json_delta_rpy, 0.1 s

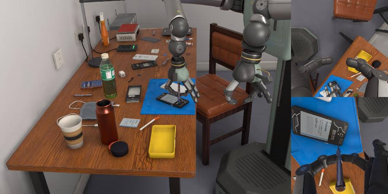R 498 -91 68, 0 0 -100, -72 70 0, 5, tips 0 -13 129, 23 81 144, 0 10 131, -23 81 144. L 473 288 217, 18 1 -98, 98 -2 18, 26, tips 0 23 129, 23 -102 129, 0 -21 131, -23 -102 129. Base. Camera 1066 996 770, -30 -81 -49, -92 39 -8

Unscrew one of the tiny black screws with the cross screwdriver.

{"right": {"position": {"x": 0.9, "y": 0.1, "z": 0.1}, "rotation": {"roll": 0.1, "pitch": 0.0, "yaw": -13.0}, "grip": 0.00}}
